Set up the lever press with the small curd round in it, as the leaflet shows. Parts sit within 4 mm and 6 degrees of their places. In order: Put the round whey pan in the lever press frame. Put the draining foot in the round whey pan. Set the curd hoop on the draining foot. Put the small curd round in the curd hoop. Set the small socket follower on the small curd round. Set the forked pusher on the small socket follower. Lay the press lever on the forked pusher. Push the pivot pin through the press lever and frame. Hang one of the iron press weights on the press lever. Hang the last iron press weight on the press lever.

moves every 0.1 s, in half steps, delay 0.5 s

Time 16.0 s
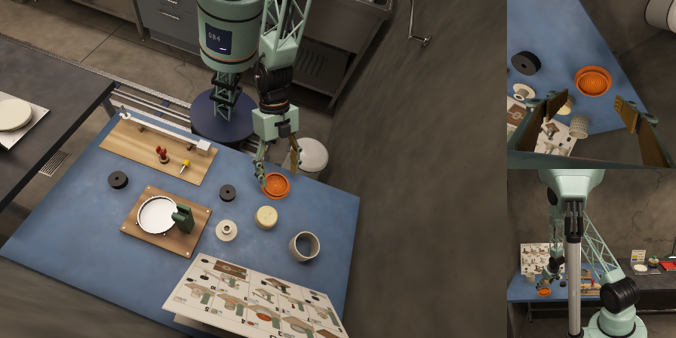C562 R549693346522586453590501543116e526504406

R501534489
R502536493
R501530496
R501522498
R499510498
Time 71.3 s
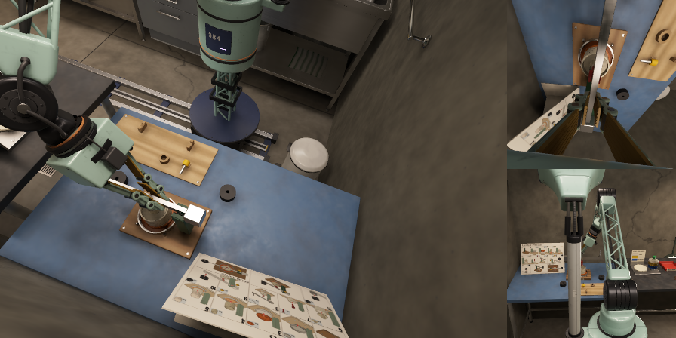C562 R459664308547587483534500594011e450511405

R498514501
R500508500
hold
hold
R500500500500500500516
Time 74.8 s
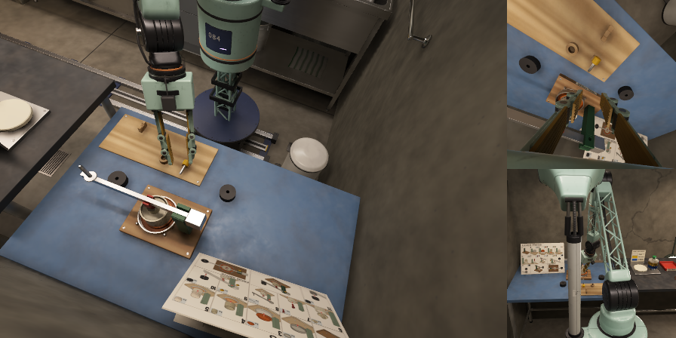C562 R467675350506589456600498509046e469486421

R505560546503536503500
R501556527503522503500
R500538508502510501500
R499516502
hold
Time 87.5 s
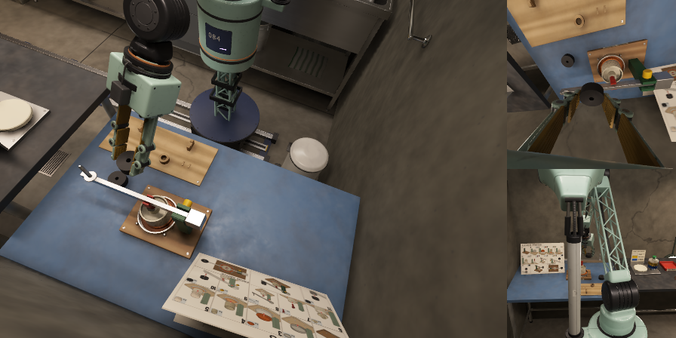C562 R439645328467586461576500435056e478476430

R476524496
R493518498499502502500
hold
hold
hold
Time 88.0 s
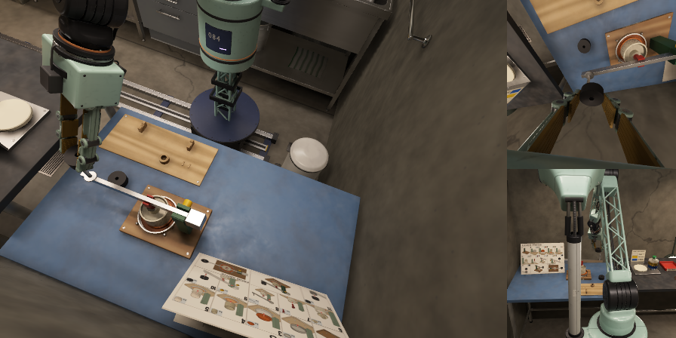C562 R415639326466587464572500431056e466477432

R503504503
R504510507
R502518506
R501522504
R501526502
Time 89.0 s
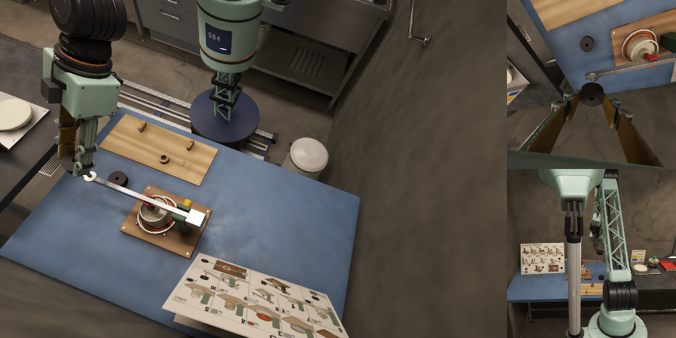C562 R412646326464586463571500430056e463481428

R502524501
R502524501
R500522500
R500516500
R500506500
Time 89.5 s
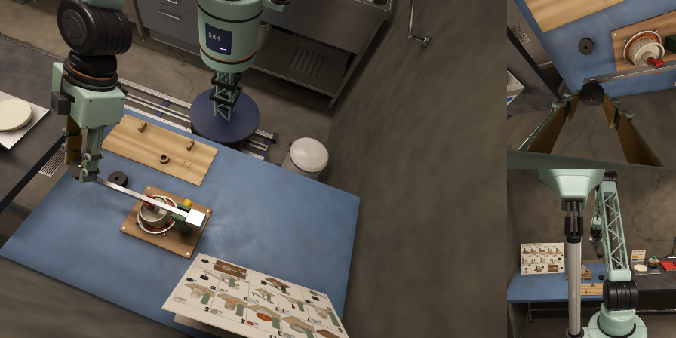C562 R411654326464586463571500430056e462486423

hold
R501498502
hold
R500500500501500502516
hold
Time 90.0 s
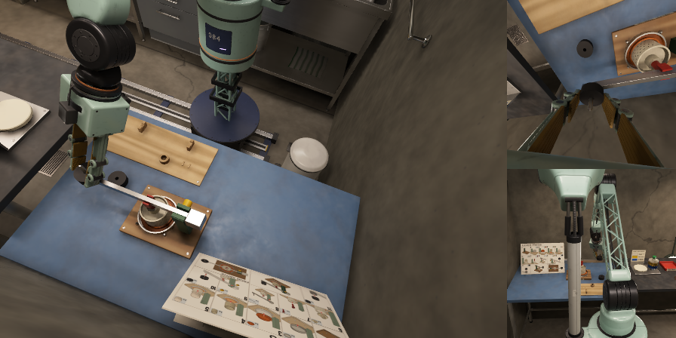C562 R411661326464586463571500430056e461490419

R500500500500500500500
hold
R501496502
R502478501
R503456503500500500512
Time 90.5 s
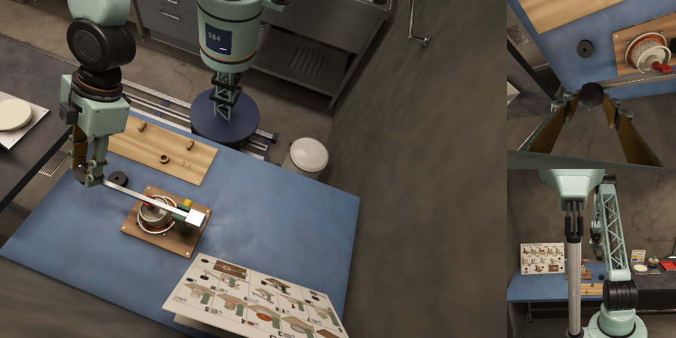C562 R411661326464586463571500430056e461490419

R512450513
R522464525500502500500
R536488538500506500500
R544514546500506500500
R541542549501506502500
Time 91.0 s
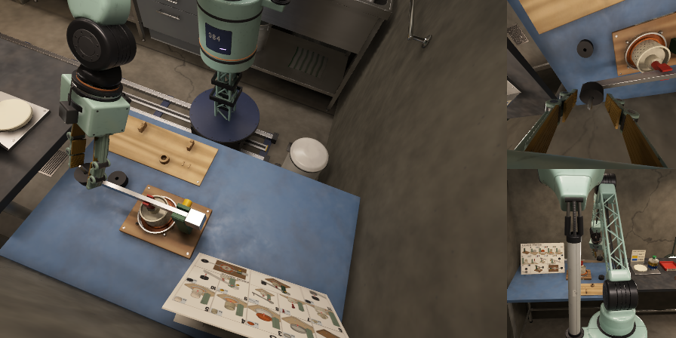C562 R412659326464586463571500430072e461489420

R531562549502508501500
R517580545502510499500
R503590539502510499500
R483598528500510500500
R470600513500510500500
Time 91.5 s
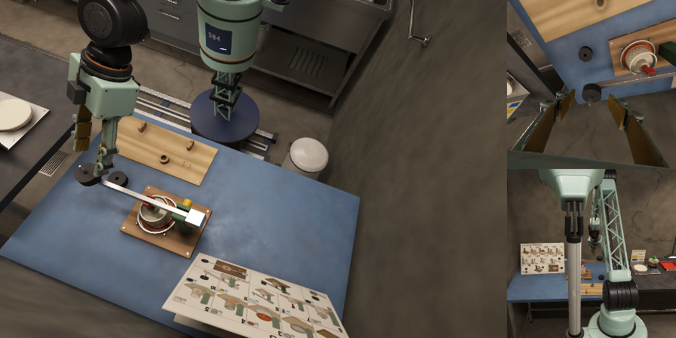C562 R417652332463585463570499428084e467481426

R465598502502508499500
R468590497500506500500
R476574494500504500500
R484552494
R493524496
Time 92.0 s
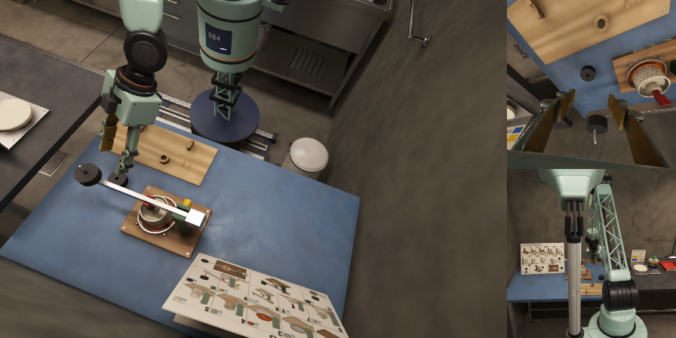C562 R422670343460585466564500423084e467492416

R498508501
hold
hold
R498512499
R495524497
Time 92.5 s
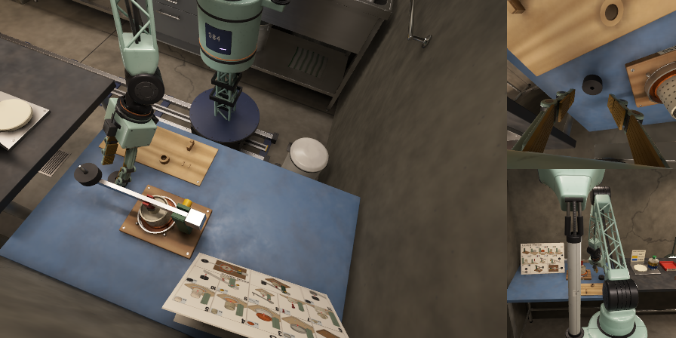C562 R414694343458585469560501420084e459509404

R495536495
R495538497
R497530497
R498522499
R499508498
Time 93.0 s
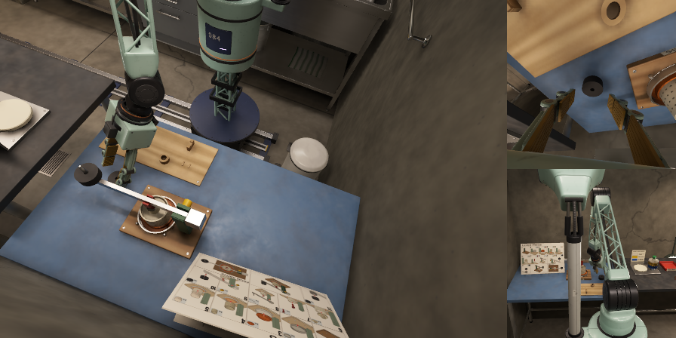C562 R414696343458585469560500420084e459511403

hold
R500500500
R500500500500500500465
hold
R500500500
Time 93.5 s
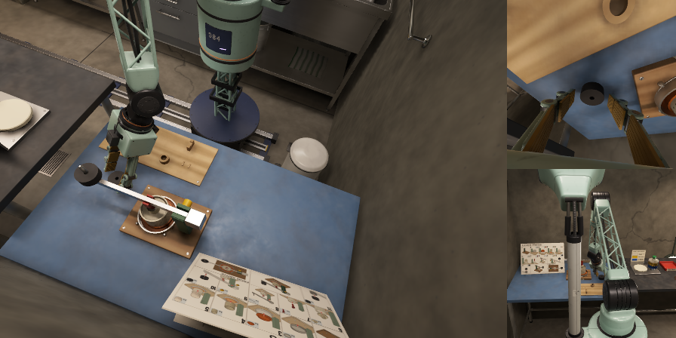C562 R412704342458585469560501420084e457518399

hold
hold
hold
hold
hold
R500478500500502500490
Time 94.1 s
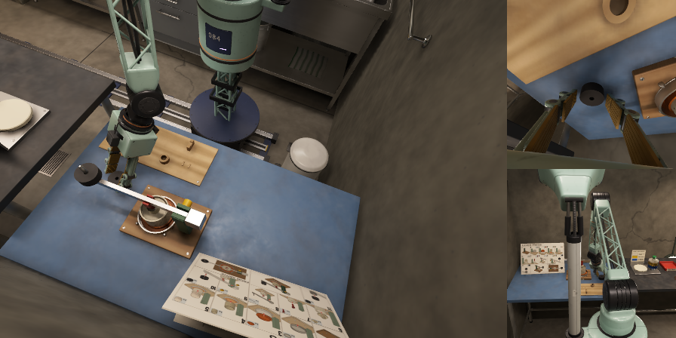C562 R412704342458585469560500420074e457519398

R502454501500500500500
R512422505500498500500
R519402509500496500500
R526392511500496500500
R529390513500494500500
R527394509500494500500
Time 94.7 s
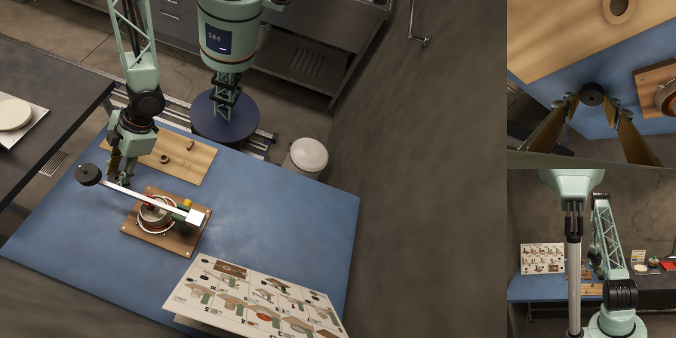C562 R412704342458585469559500420057e457518399

R523392506500494500500
R516390499502494499500
R509392493502494499500
R502394487500494500500
R495396481499494502500
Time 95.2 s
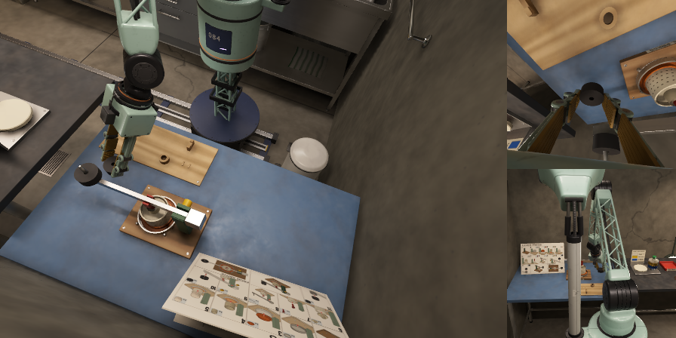C562 R418680344459585467562500422056e463497412

R488404474499494502500
R484418467498494501500
R474434453498494501500
R467446443
R467474441499496502500
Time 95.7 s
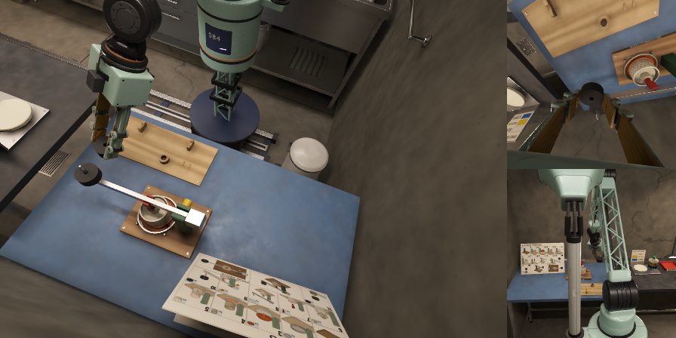C562 R421652344461586466567500425056e469477430

R471498448499496502500
R480514466
R489522484
R496516495
hold
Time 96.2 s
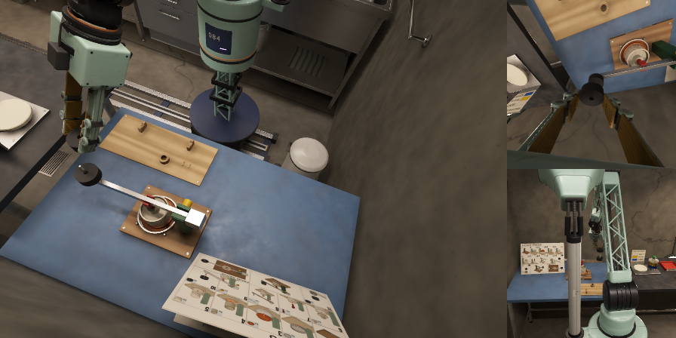C562 R417634336463586464570500429056e468471439

hold
hold
R501506502
R501512502
R501518502
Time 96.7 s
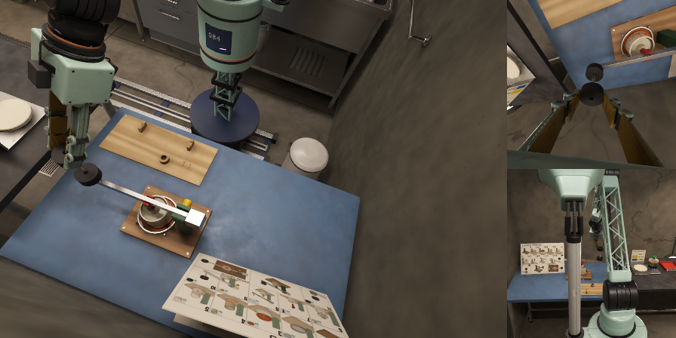C562 R411636326463585463571501430056e465476433

R502522501
R502524501
R500526500
R500526500
R501528502
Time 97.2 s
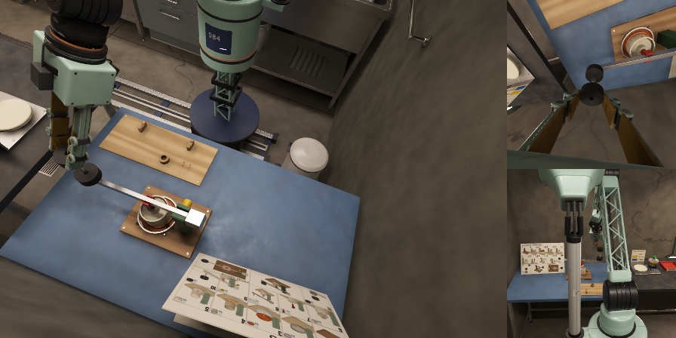C562 R411638326463585463571500430056e465477432

R501528502
R500526500
R500524500
R500524500
R500522500
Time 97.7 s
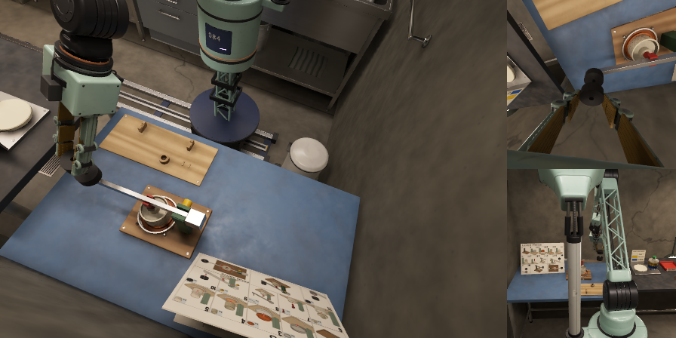C562 R411644326463585463571501430056e464480428

R502516499
hold
hold
hold
R500502500500500500515
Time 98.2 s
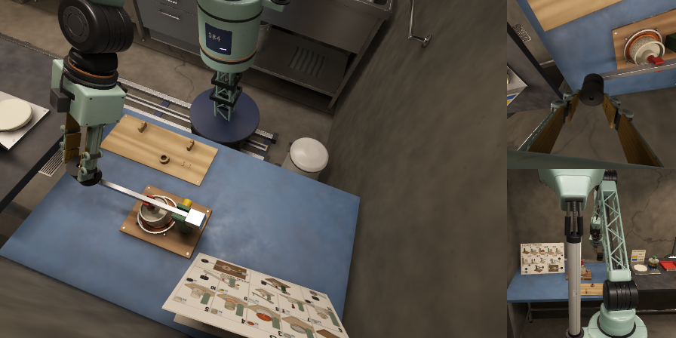C562 R411652326463585463571501430056e463485424

hold
hold
hold
R498498501500500500530
R500484500
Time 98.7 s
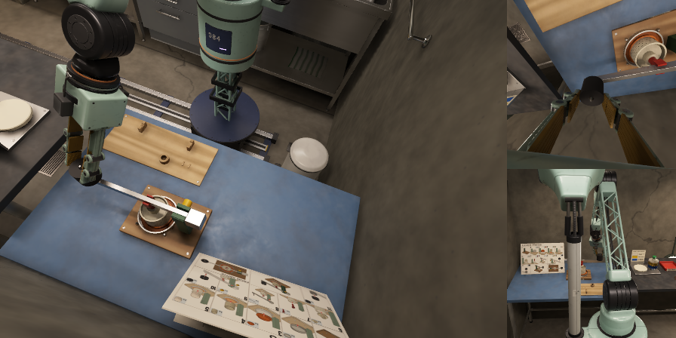C562 R411654326463585463571500430056e462486423

R501462502
R509440510
R518428518
R530426531
R541430542
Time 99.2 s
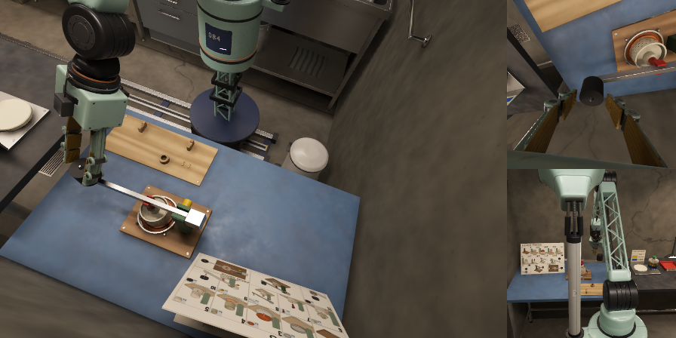C562 R411655326463585463571500430081e462486423

R544438546
R541444542
R530460533
R521474523
R512490511
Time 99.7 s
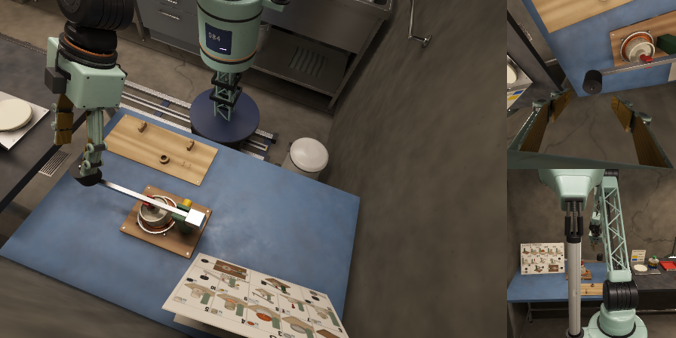C562 R415640329463585462571500430102e467476433

hold
R501502502
hold
hold
hold
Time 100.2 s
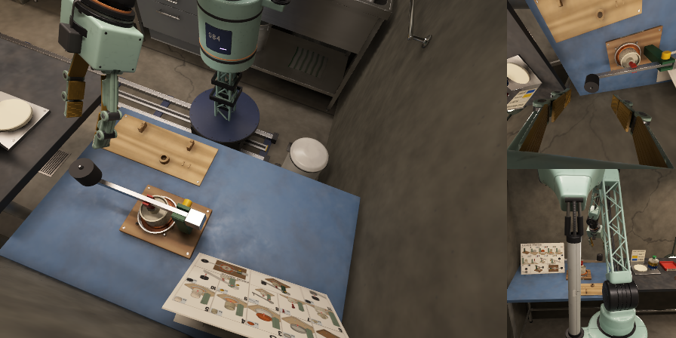C562 R424627339463585462572500430102e474465446

hold
hold
hold
hold
hold
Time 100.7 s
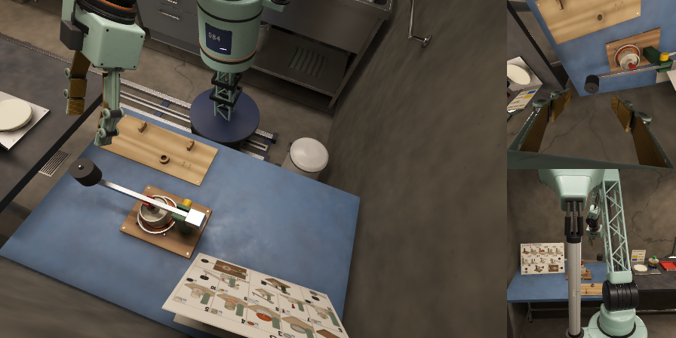C562 R425626340463585463571500430102e474465446

hold
hold
hold
hold
hold
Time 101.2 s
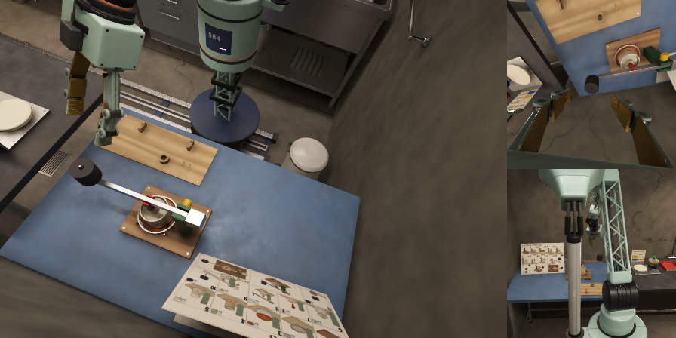C562 R425626340463585463571500430102e474465446

hold
hold
hold
hold
hold
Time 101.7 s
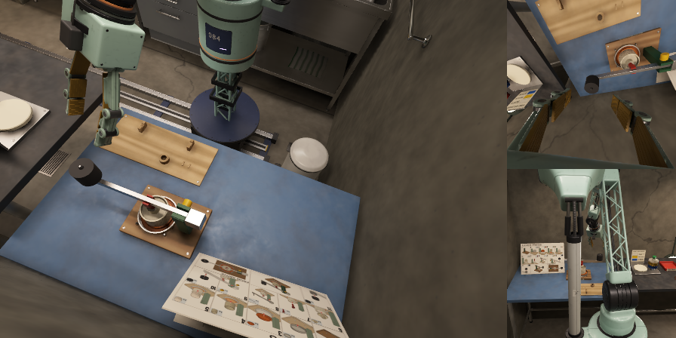C562 R425626340463585463571500430102e474465446

done
